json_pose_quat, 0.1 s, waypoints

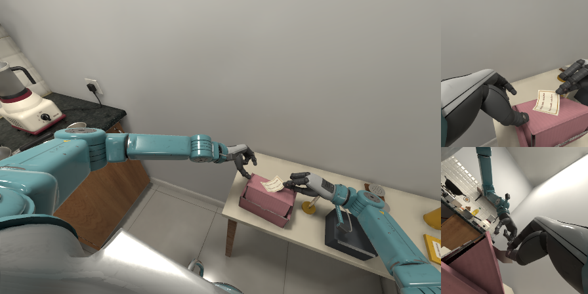R 494 -31 947, 4 81 -59, 3 59 81, 0, tips 15 37 124, 17 46 124, 7 45 62. L 495 96 956, -1 -64 -77, -100 2 0, 32, tips 15 -13 125, 16 -78 126, 6 -44 74. Base. Camera 109 34 1468, 62 30 -73, 43 -90 0
{"right": {"position": [0.494, -0.031, 0.947], "rotation": [0.013, 0.023, 0.890, 0.455], "gripper": 0.000, "thumb": [0.015, 0.037, 0.124], "index": [0.017, 0.046, 0.124], "middle": [0.007, 0.045, 0.062]}, "left": {"position": [0.495, 0.096, 0.956], "rotation": [0.245, 0.659, -0.670, 0.238], "gripper": 0.032, "thumb": [0.015, -0.013, 0.125], "index": [0.016, -0.078, 0.126], "middle": [0.006, -0.044, 0.074]}, "base": [0.000, 0.000, 0.000]}

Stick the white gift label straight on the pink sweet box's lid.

{"right": {"rotation": [0.014, 0.024, 0.890, 0.455], "thumb": [0.019, 0.052, 0.118], "index": [0.020, 0.034, 0.117], "middle": [0.007, 0.045, 0.063]}, "left": {"position": [0.496, 0.087, 0.954], "gripper": 0.033, "thumb": [0.015, -0.014, 0.125], "index": [0.015, -0.080, 0.125], "middle": [0.007, -0.043, 0.074]}}
